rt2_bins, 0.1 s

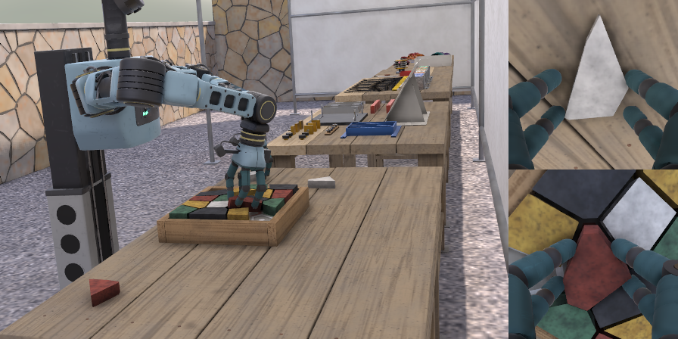R 406 -226 83, -24 -3 -97, -58 81 12, 27, tips 19 -21 131, 19 22 131, -19 35 131, -19 -34 131. L 351 315 27, 0 1 -100, -74 67 1, 51, tips 19 34 131, 19 -34 131, -19 -34 131, -19 36 131. Base. Camera 694 -1665 464, -17 96 -21, 98 16 -7

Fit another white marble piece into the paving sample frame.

0 128 128 128 128 128 128 228 128 127 129 128 128 128 128 128 128 128 128 128 128 128 128 128 128 128 150 128 132 128 128 129 128 128 129 128 128 127 128 128 128 128
